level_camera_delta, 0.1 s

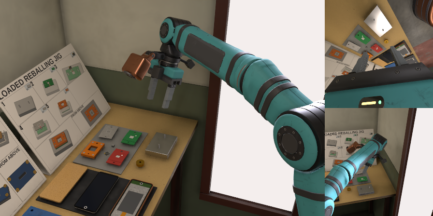R -10 609 1013, -25 94 -22, 66 0 -75, 63. Camera 800, 0 53 85, 100 -1 0

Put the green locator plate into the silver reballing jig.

R449541517495473505500
